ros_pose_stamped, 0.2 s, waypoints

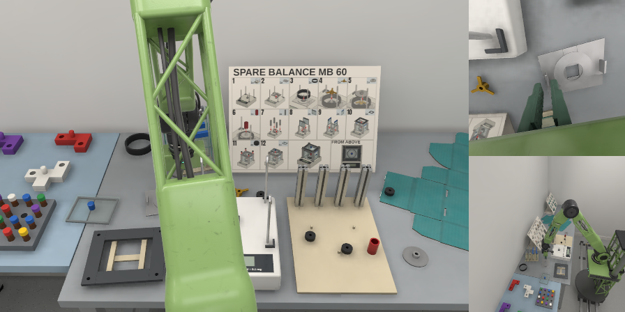R 683 113 36, 0 0 -100, -18 98 0, 15. Base. Camera -127 -14 814, 77 0 -64, -1 -100 -1
pose: {position: {x: 0.6826, y: 0.1128, z: 0.0356}, orientation: {x: -0.088, y: 0.996, z: 0.001, w: 0.002}}
gripper: {position: 0.0151}
base: {forward: 0.0000, left: 0.0000, turn_left: 0.000}

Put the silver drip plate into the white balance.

pose: {position: {x: 0.6819, y: 0.1145, z: 0.0056}, orientation: {x: -0.084, y: 0.996, z: 0.001, w: -0.001}}
base: {forward: 0.0000, left: 0.0003, turn_left: 0.000}
